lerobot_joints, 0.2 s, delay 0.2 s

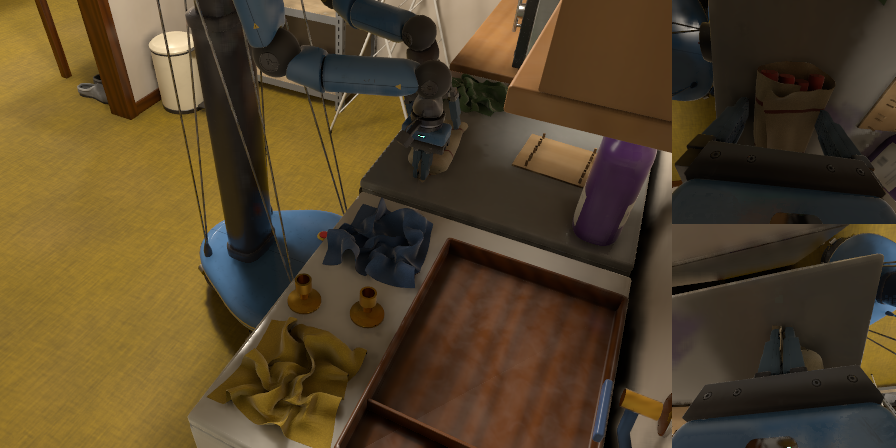R joints -12 8 85 0 -93 -77, 478 -127 864, 1 1 -100, -100 1 -1, 7. L joints -29 -2 98 -8 -81 -59, 448 49 882, 29 0 -96, 96 4 29, 94. Torso joints 796. Base. Camera 757 -1108 1610, -33 66 -67, 89 45 0
{"right_j1.pos": -12.4, "right_j2.pos": 8.0, "right_j3.pos": 85.3, "right_j4.pos": 0.2, "right_j5.pos": -92.8, "right_j6.pos": -76.9, "right_grip.pos": 7, "left_j1.pos": -28.7, "left_j2.pos": -1.9, "left_j3.pos": 98.3, "left_j4.pos": -7.9, "left_j5.pos": -81.4, "left_j6.pos": -58.8, "left_grip.pos": 100, "t1.pos": 796.4, "forward.pos": 0.0, "left.pos": 0.0, "turn_left.pos": 0.0}

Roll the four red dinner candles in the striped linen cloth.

{"right_j1.pos": -12.4, "right_j2.pos": 8.1, "right_j3.pos": 85.0, "right_j4.pos": 0.2, "right_j5.pos": -92.7, "right_j6.pos": -77.0, "right_grip.pos": 4, "left_j1.pos": -27.9, "left_j2.pos": -0.3, "left_j3.pos": 96.6, "left_j4.pos": -7.6, "left_j5.pos": -81.9, "left_j6.pos": -59.6, "left_grip.pos": 100, "t1.pos": 796.3, "forward.pos": 0.0, "left.pos": 0.1, "turn_left.pos": 0.0}
